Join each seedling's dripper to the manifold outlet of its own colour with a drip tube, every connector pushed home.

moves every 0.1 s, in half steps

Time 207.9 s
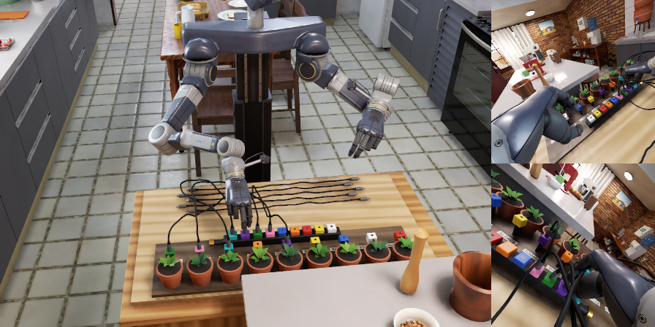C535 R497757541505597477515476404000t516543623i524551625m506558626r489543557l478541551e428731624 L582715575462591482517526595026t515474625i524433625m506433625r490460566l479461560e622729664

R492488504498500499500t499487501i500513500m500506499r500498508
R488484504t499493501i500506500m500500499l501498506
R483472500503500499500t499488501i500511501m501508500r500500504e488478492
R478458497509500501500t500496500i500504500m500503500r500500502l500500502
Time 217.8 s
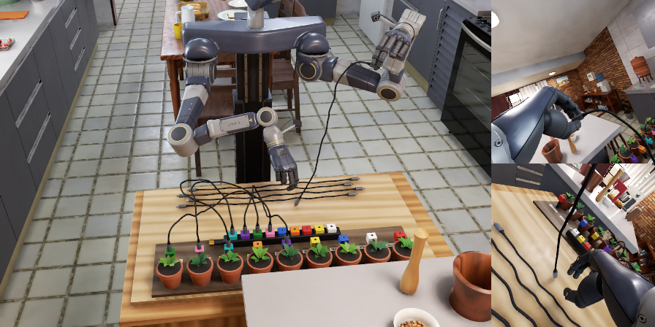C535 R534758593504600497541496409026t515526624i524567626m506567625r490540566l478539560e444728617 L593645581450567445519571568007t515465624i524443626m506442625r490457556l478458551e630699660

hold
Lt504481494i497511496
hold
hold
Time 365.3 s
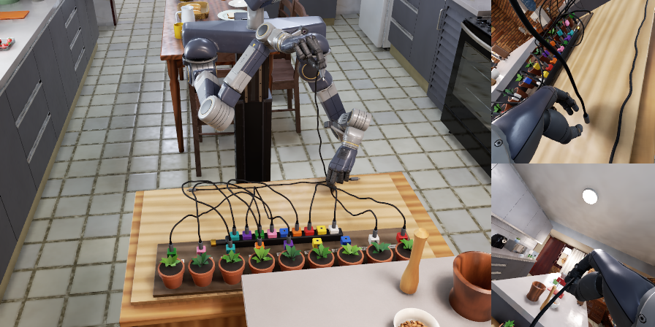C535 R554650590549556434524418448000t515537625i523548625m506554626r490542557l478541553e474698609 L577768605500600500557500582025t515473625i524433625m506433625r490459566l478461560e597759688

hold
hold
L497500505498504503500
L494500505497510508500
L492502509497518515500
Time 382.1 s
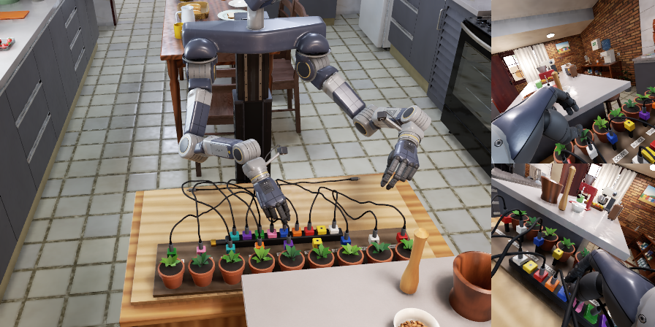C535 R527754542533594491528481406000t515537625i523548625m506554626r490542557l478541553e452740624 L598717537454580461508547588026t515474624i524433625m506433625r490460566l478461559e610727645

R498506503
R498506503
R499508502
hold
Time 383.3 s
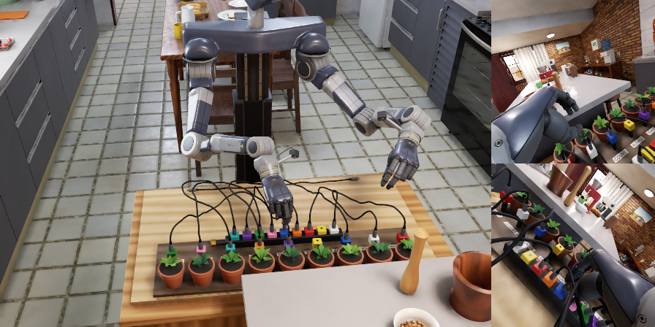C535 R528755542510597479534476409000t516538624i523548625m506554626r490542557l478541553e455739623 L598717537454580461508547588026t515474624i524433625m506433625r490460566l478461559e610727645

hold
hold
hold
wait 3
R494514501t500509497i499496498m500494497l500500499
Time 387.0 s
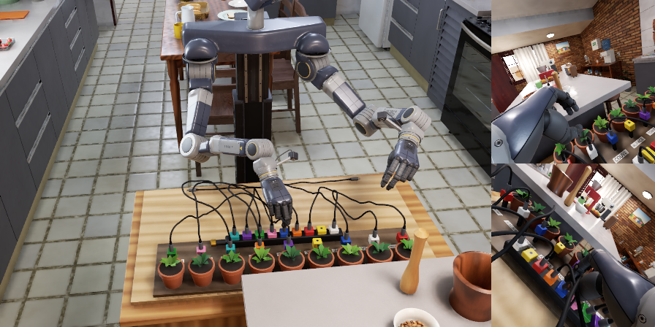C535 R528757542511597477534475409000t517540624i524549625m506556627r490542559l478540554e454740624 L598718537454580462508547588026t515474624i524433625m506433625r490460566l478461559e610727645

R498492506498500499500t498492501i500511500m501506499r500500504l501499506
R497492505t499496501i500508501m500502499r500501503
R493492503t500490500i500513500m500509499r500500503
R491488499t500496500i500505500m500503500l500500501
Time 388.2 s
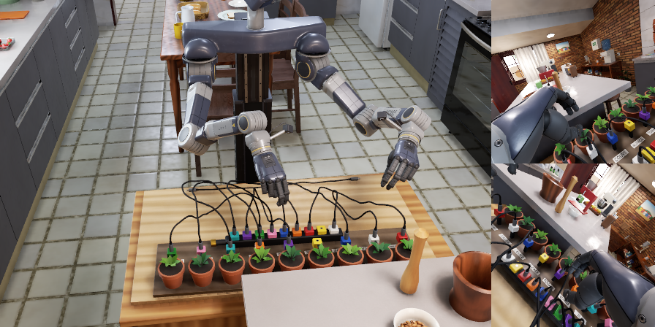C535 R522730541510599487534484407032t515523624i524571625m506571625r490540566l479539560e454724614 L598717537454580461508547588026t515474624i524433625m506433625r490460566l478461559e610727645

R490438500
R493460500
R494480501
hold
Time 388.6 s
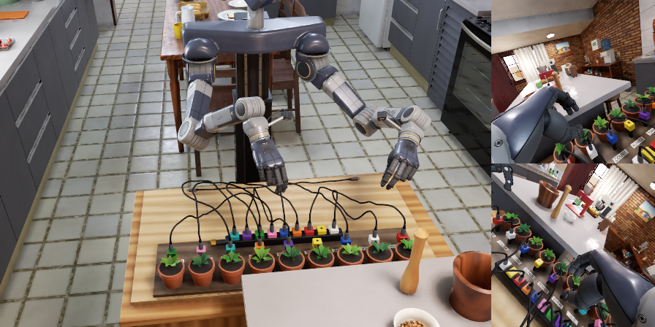C535 R520720540510599487534485407033t515523624i524571625m506571625r490540566l479539560e455718612 L598717537454580461508547588026t515474624i524433625m506433625r490460566l478461559e610727645

hold
hold
hold
R500496517501500498500 L499506516501500498500
R502492536504502498500t500501500i500499500 L498514535505498496500
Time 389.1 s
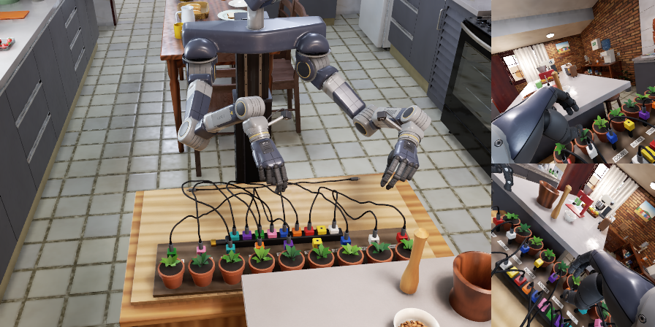C535 R520720541511599488534485407033t515523624i524571625m506571625r490540566l479539560e455719612 L598718538455580462508547588026t515474624i524433625m506433625r490460566l478461559e610728646

R505484564509502497500t501505499i499497499m500498499r500500499l500500499 L500526560510494492500t500495499i500502499m500502499r500500499e517530543
R506478587512504496500t500502500i500498500m500498500r500499500l501500500e497502501 L503538582512492489500t500499500i500501500m500501500
R510476599513504495500t500503500i500499500m500498500r500500499l500500499 L503544592513492487500t500497500i500501500m500501500
R510478603515504496500t500500501i500499501r500500501l500500501 L501546595516492487500t500500501
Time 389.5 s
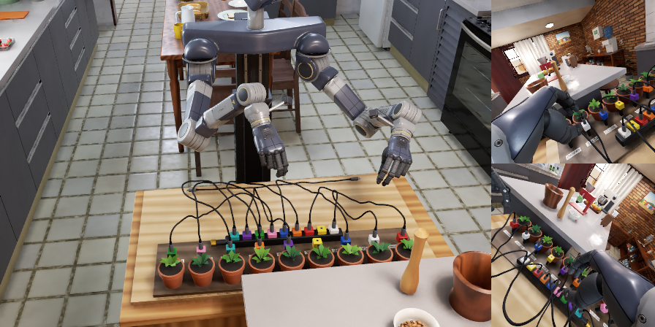C535 R523716558514599495531491405028t515526624i524569625m506569625r490540566l479539559e455720612 L600726554463586466506539592022t515472624i524434625m506434625r490460566l478461559e613737658

R509484600515504496500t500502500i500499500m500499500r500501500l500501500 L501548595516492487500t500498500m500501500
R508492598514502497500t500500501i500499500m500499500r500500501l501500500 L502548593516494487500t500501500i500501500
R511514590t500499500i500499500 L504548594516494487500
R511540583503498502500t500499500e502534516 L502548596516492487500t500501500i500499500m500499500e487534561
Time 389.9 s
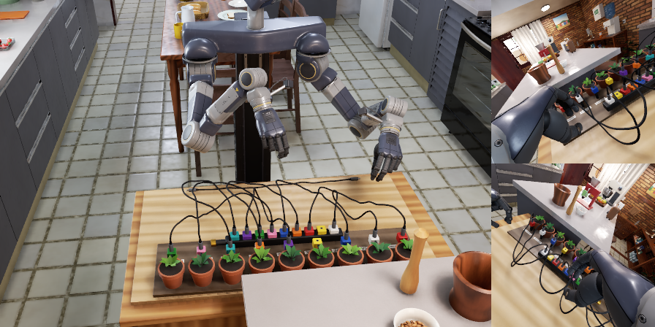C535 R525715579516599502529498404026t515526625i524568625m506568625r490540566l479539559e458724614 L601737574473593474504528596021t515471624i524435625m506435625r490460566l478461559e611746672

R511564576501494506500 L502548596516492487500t500495499i500501500m500501500
R510578570498492506500 L504548594517492485500t500499500
R512584568495492507500 L504548594517492485500t500497500
R511582566495494507500 L504548594516492487500t500501500i500501500m500501500
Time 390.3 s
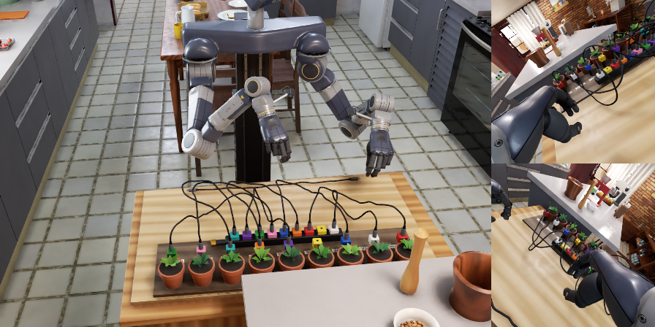C535 R528729593512599502533498406026t515526624i524567626m506568625r490540566l479539559e457735620 L602747593483597483500518598019t515469624i524436625m506436625r490460566l478461559e604755685

R511582566497494508500 L502548596516492487500t500498500
R510582567495494507500e489548541 L504548594516494487500t500500501i500501500m500501500e439534550
R511580566495492507500e486542541 L503548592516494487500t500497500e429530544
R510572560497494505500e490538539 L502546586516494487500t500501500e418528531
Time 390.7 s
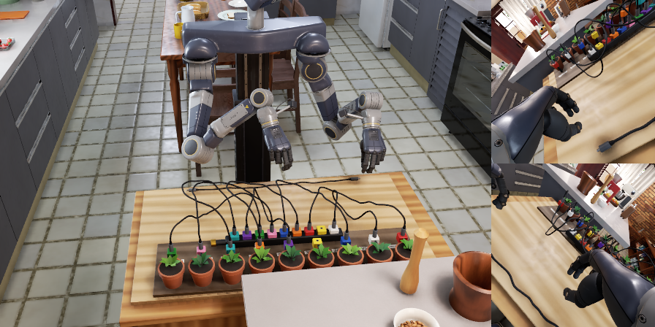C535 R531750608506600498538496408026t515526624i524567626m506568625r490540566l479539559e454746629 L604758616494600494494506600016t515468625i524437625m506437625r490460566l478461559e589763696

R506554545497496505500 L499534565512494489500
R502536528 L501522542509496494500
R501516513 L501512520
R499504504
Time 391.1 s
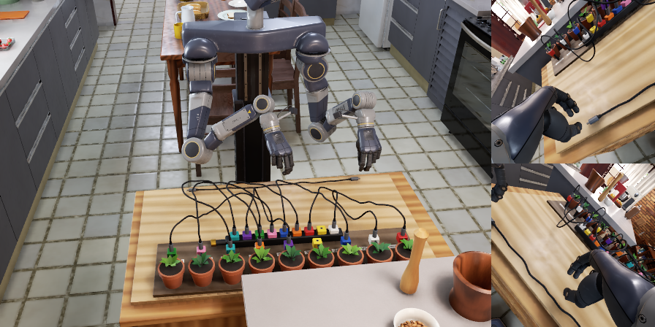C535 R532758615504600497540496408026t515526624i524567626m506568625r490540566l479539559e454751634 L604764626499600500491500600017t515469624i524437625m506437625r490460566l478461559e577766698

R499500502500498500500
hold
R498498503 L498498503
hold
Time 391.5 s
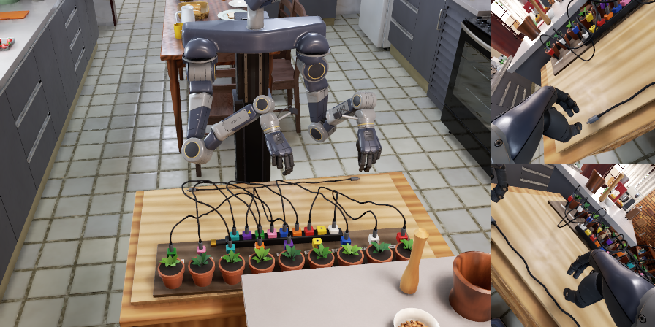C535 R532758615504600497541496409026t515526624i524567626m506568625r490540566l479539559e453751634 L604764626499600500491500600017t515469624i524437625m506437625r490460566l478461559e577766698

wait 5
L499500502
hold
L499498502
L499498502
hold
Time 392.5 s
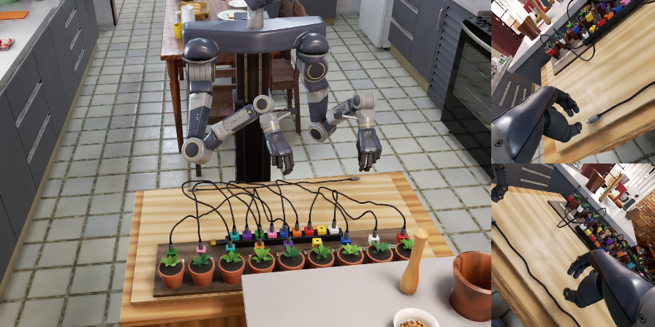C535 R532758615504600497541496409026t515526624i524567626m506568625r490540566l479539559e453751634 L605764626499600500491500600017t515469624i524437625m506437625r490460566l478461559e577766698

hold
L494506501e481504492
L489514502e462508489
L482526502501502498500e440510488
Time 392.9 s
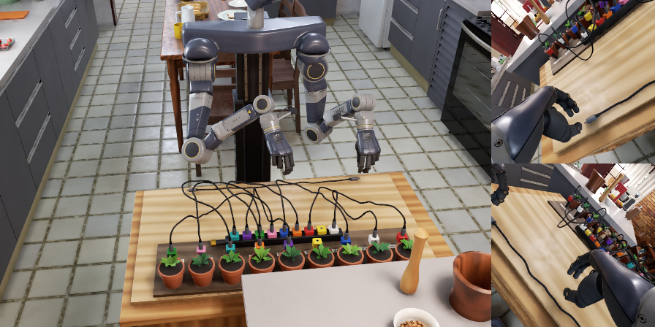C535 R532758615504600497541496409026t515526624i524567626m506568625r490540566l479539559e453751634 L604766626499600500491500600017t515469624i524437625m506437625r490460566l478461559e573767697

L477534501
L479536503
L486530503
L493524503
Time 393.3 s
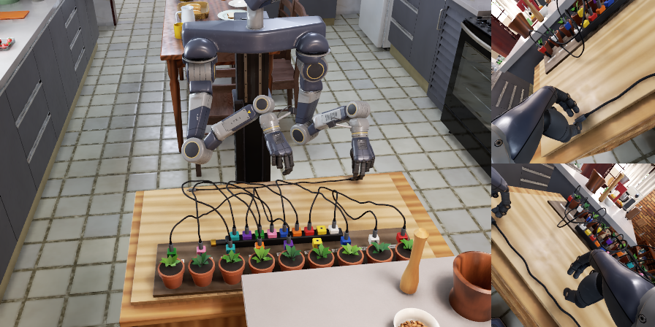C535 R532758615504600497541496409026t515526624i524567626m506568625r490540566l479539559e453751634 L600774626500600501492499600017t515469624i524437625m506437625r490460566l478461559e559768695

L498520503
L499512502
L499506502
L499502502
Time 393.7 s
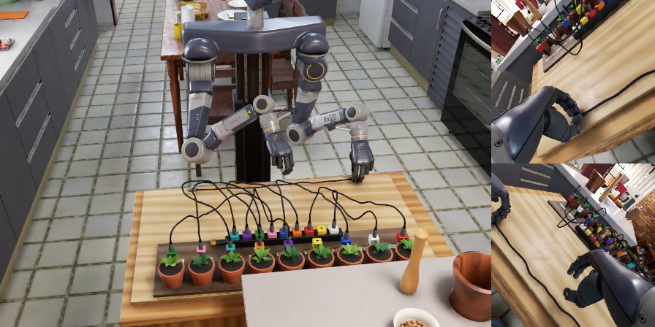C535 R532758615504600497541496409026t515526624i524567626m506568625r490540566l479539559e453751634 L600776626500600501492499600017t515469624i524437625m506437625r490460566l478461559e554768695

hold
hold
Lt500495500i500504500m500504500
hold
Lt500495500i500504500m500504500
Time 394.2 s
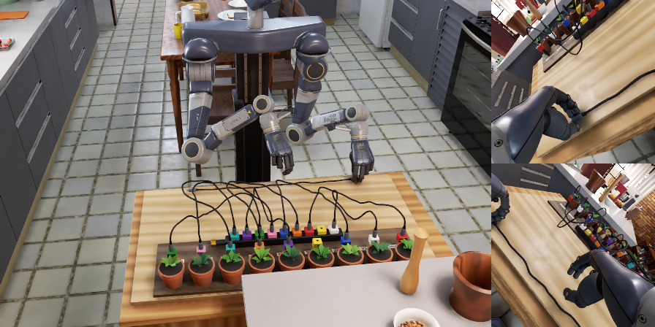C535 R532758615504600497541496409026t515526624i524567626m506568625r490540566l479539559e453751634 L600776626500600501492499600010t515466624i524440625m506440625r490460566l478461559e554768695

Lt500496500i500504500m500504500
Lt500501500i500500501m500504500
Lt500494498i499502499m500501499
Lt501487496i499504498m500503498r500500497l501500498
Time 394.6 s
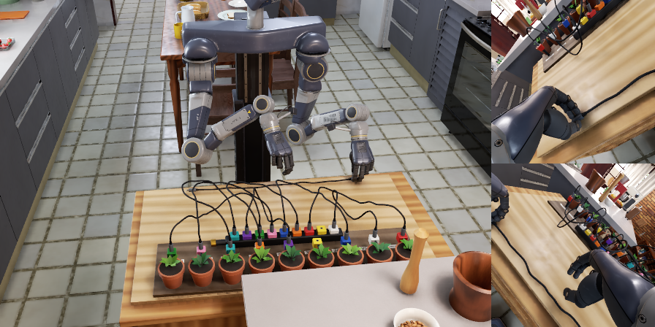C535 R532758615504600497541496409026t515526624i524567626m506568625r490540566l479539559e453751634 L600776626500600501492499600008t515465624i523441625m506442625r490460565l478461559e554768695

Lt502482494i499507497m500505497
Lm500507497r500500497l501500497
Li499509497r500500497
Lm499508496l501500498
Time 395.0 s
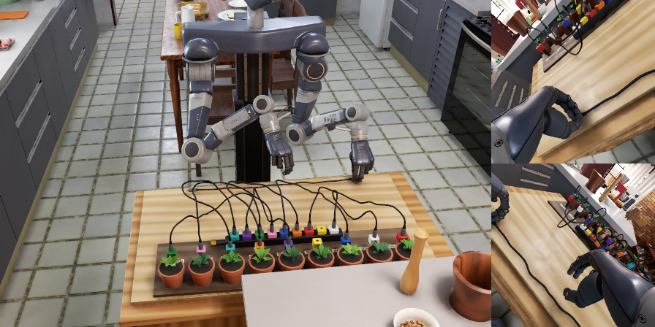C535 R532758615504600497541496409026t515526624i524567626m506568625r490540566l479539559e453751634 L600776626500600501492499600006t515463624i524441625m507442625r490460562l479461556e554768695

Lr500500497l500500498
Lm499508497l500500498
Lm500507497r500499497l500500498
hold
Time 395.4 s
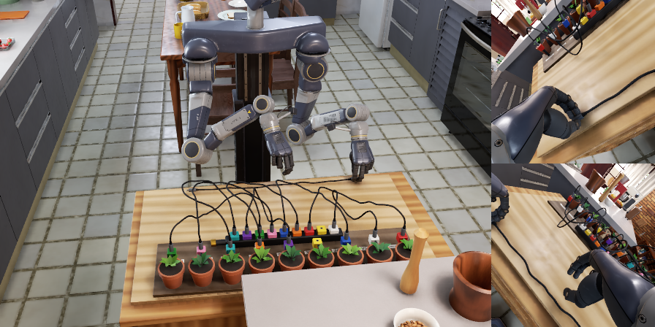C535 R532758615504600497541496409026t515526624i524567626m506568625r490540566l479539559e453751634 L600776626500600501492499600006t515463624i524442625m506442625r490460558l479461553e554768695

L499494502r500499498l500499498
L499486502
L498468499496502502500t501488496i498505498m499505498r499499499l500499499
L499444494493504503500t500494498i499502499m499502499r499498500l500499500
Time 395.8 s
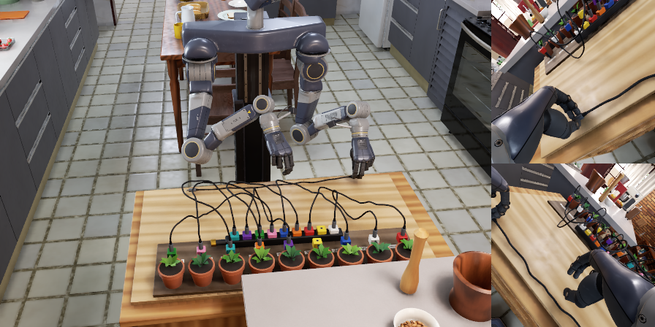C535 R532758615504600497541496409026t515526624i524567626m506568625r490540566l479539559e453751634 L599771625499600499493501600005t515463624i524442625m506442624r490459557l478459552e558768695

L498424489488508507500r500499502l500500501
L495410479483510510500t501495498r500500503l501500502
L495402472479512513500t500497499l501501502
L495400472478514511500t500497499i500501500m500501500
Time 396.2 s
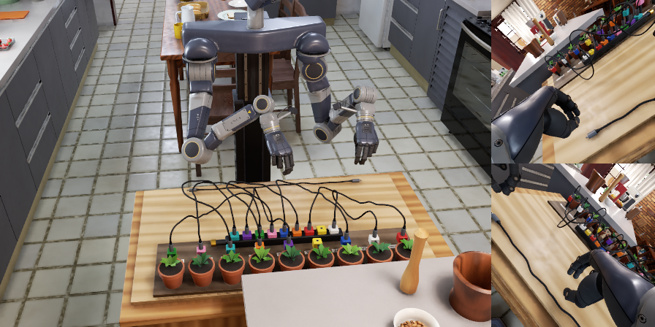C535 R532758615504600497541496409026t515526624i524567626m506568625r490540566l479539559e453751634 L599754621493599489499511599000t516457622i523444624m506444624r490458559l479460554e582765696

L494418477482512509500t499502503i501501502m501502502r500501507l500501506
L495458489489506505500
Lt500500502i500503501m500503501
L499500502t500497499i499503499m500502499
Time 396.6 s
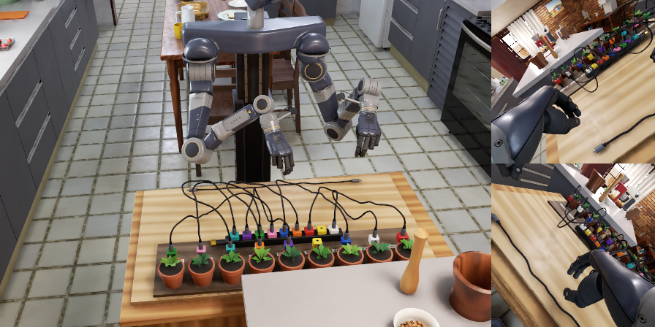C535 R532758615504600497541496409026t515526624i524567626m506568625r490540566l479539559e453751634 L598744617488597481504520598000t515459625i524445626m507446625r490459566l478461559e592762693

Lt501490496i499506498m499505498r500500498l501500499
L498502503t501489496i499505498
L501512506504498498500t501495498i499502499m500502499l500500499
L508526510508496496500t500504500i500496500m500496500r500500501l500500501
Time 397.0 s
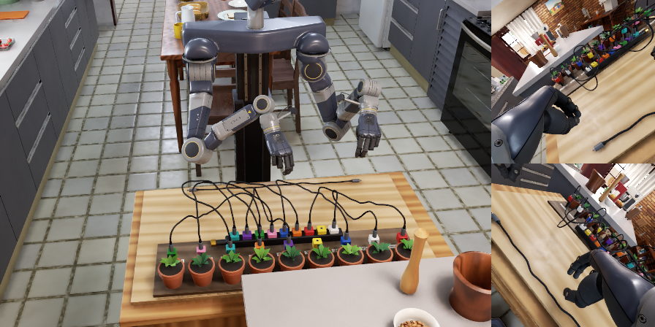C535 R532758615504600497541496409026t515526624i524567626m506568625r490540566l479539559e453751634 L599746618489598483503518598000t515456624i523447625m506448625r490459564l479461558e591762694

L514546515513496492500t500509500i500494500m500494500
L518560517517494490500t500508501
L519566518520492489500t500508501i500494501m500494501
L518562517518492488500t500506500i500495500m500495500
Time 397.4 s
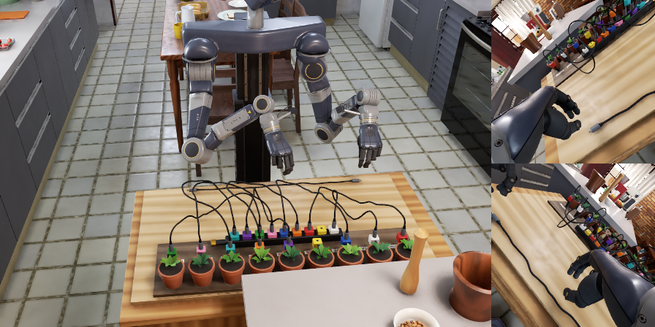C535 R532758615504600497541496409026t515526624i524567626m506568625r490540566l479539559e453751634 L603759621497600495499505600010t515466624i524440626m506440625r490459566l479461559e583765695

L513546513513494492500i500496500
L508526510508498496500
L503510507
L499502502501500498500
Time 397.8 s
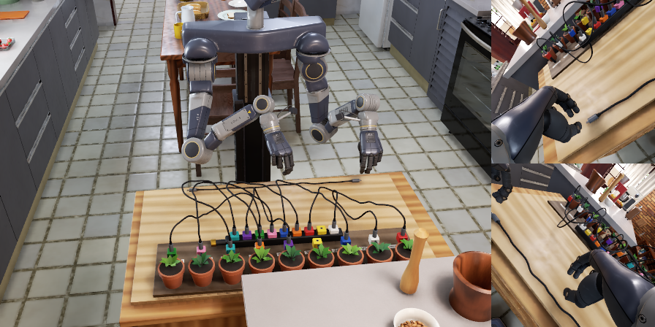C535 R532758615504600497541496409026t515526624i524567626m506568625r490540566l479539559e453751634 L605765623500600500497500600016t515469624i524437625m506438625r490459566l479461559e578766696

hold
L499498502
L498500503
L493506503
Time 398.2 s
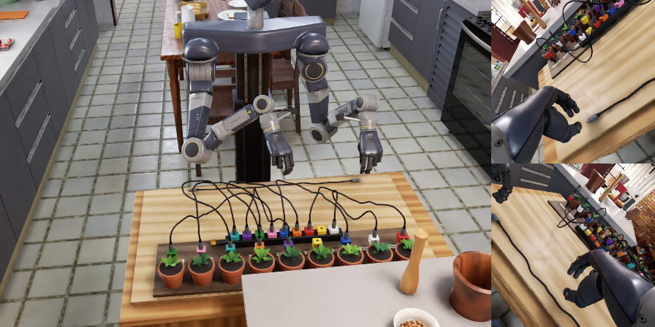C535 R532758615504600497541496409026t515526624i524567626m506568625r490540566l479539559e453751634 L605765623500600500497500600016t515469624i524437625m506438625r490459566l479461559e578766696

L487516501
L480528501
L477536501
L482536502
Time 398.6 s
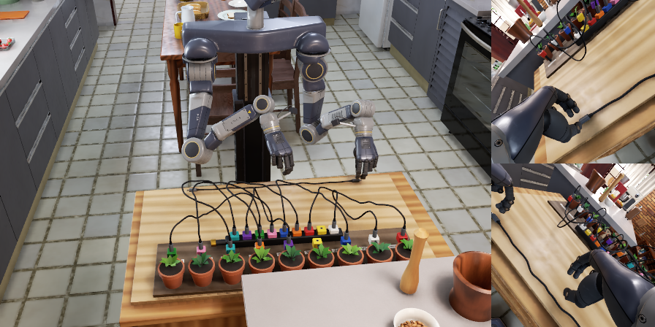C535 R532758615504600497541496409026t515526624i524567626m506568625r490540566l479539559e453751634 L602771623500600500497500600016t515469624i524437625m506438625r490459566l479461559e568768696

L487530501
L493524503
L498518503
L501512503
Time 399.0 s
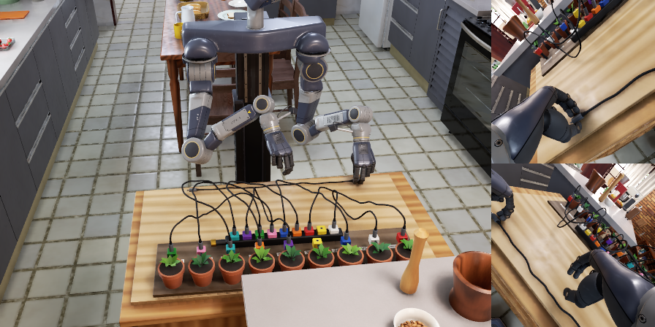C535 R532758615504600497541496409026t515526624i524567626m506568625r490540566l479539559e453751634 L600777623500600500497500600016t515469624i524437625m506438625r490459566l479461559e560768695

L499506502
hold
hold
Lt500496500i500505500m500504500
hold
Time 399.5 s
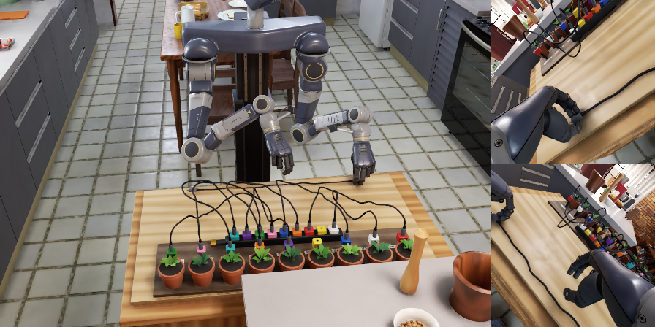C535 R532758615504600497541496409026t515526624i524567626m506568625r490540566l479539559e453751634 L600777623500600500497500600015t515468624i524438625m506439625r490459566l479461559e559768695

Li500505500m500504501
Lt500502500i500506499m500504500
Lt500499499i500502499m500501499
Lt501491498i499503499m500502498r500500499l500500499
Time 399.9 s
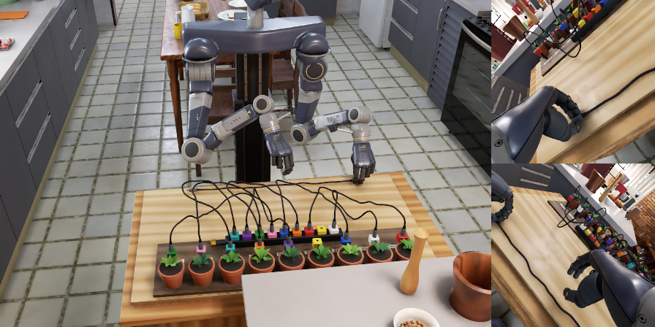C535 R532758615504600497541496409026t515526624i524567626m506568625r490540566l479539559e453751634 L600777623500600500497500600010t515468624i524443625m506442625r490459566l479461559e559768695

Lt502484495i499505498m500504497r500500497l500500497
Lt502483494i498507497m500506497l501500497
Li498508497m500508497r500500497
Lt502486495r500500497l501499498
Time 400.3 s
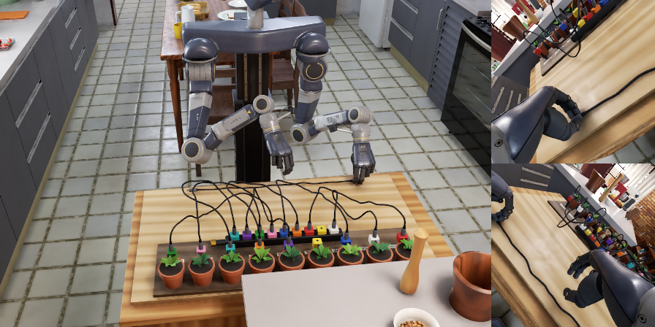C535 R532758615504600497541496409026t515526624i524567626m506568625r490540566l479539559e453751634 L600777623500600500497500600007t515464623i523442625m507442625r490459563l479461557e559768695

Ll500500498
Lr500500497l500500498
Ll500500498
Lr500499497l500499498
hold
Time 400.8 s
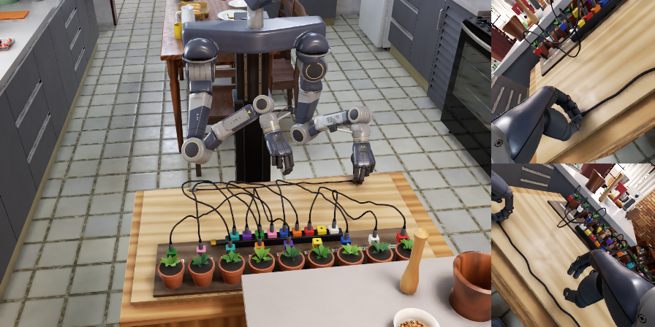C535 R532758615504600497541496409026t515526624i524567626m506568625r490540566l479539559e453751634 L600777623500600500497500600007t515464623i523442625m507442625r490459559l479460553e559768695

L499498502
L499490502r500499498l500499498
L500474500
L498450496496502502500
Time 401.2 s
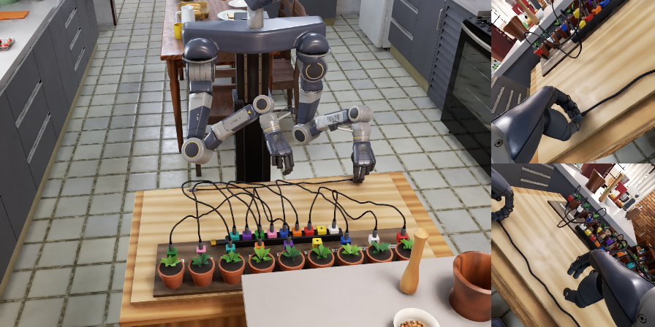C535 R532758615504600497541496409026t515526624i524567626m506568625r490540566l479539559e453751634 L600776623500600500497500600007t515464623i523442625m507442625r490458557l478459551e562768695

L496428492489506505500
L496412485484508509500
L495402479479510513500
L492400476478512514500
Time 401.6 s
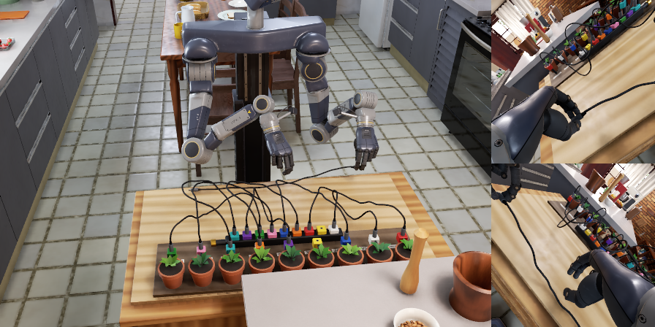C535 R532758615504600497541496409026t515526624i524567626m506568625r490540566l479539559e453751634 L599757619494599489503511599007t515464623i523442625m507442625r490458556l478459551e581766695

L492398476478514514500
L492398476477514513500
L492398476477512513500
L492398476477512513500
